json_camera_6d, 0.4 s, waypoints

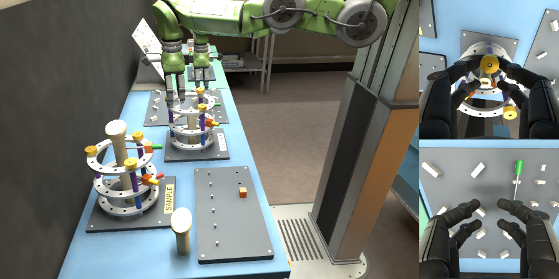R -35 -236 1265, 0 84 55, 11 54 -83, 24, tips 18 -20 147, 18 20 146, -18 21 146, -18 -20 146. L -110 -136 930, 0 84 54, -21 -53 82, 27, tips 18 21 147, 18 -22 146, -18 -21 146, -18 21 146. Base. Camera 564, 0 -84 -54
{"right": {"position": [-0.035, -0.236, 1.265], "rotation": [0.994, -0.060, 0.091, 0.109, 0.544, -0.832], "gripper": 0.024, "thumb": [0.018, -0.020, 0.147], "index": [0.018, 0.020, 0.146], "middle": [-0.018, 0.021, 0.146], "ring": [-0.018, -0.020, 0.146]}, "left": {"position": [-0.110, -0.136, 0.930], "rotation": [-0.978, 0.114, -0.175, -0.209, -0.529, 0.822], "gripper": 0.027, "thumb": [0.018, 0.021, 0.147], "index": [0.018, -0.022, 0.146], "middle": [-0.018, -0.021, 0.146], "ring": [-0.018, 0.021, 0.146]}, "base": [0.000, 0.000, 0.000]}

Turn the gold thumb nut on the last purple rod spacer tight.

{"right": {"position": [-0.035, -0.236, 1.265], "rotation": [0.994, -0.060, 0.091, 0.109, 0.544, -0.832], "gripper": 0.025, "thumb": [0.018, -0.021, 0.147], "index": [0.018, 0.020, 0.146], "middle": [-0.018, 0.021, 0.146], "ring": [-0.018, -0.021, 0.146]}, "left": {"position": [-0.110, -0.138, 0.931], "rotation": [-0.951, 0.169, -0.261, -0.310, -0.512, 0.801], "gripper": 0.025, "thumb": [0.018, 0.018, 0.146], "index": [0.018, -0.017, 0.145], "middle": [-0.018, -0.013, 0.145], "ring": [-0.018, 0.014, 0.145]}, "base": [0.000, 0.000, 0.000]}
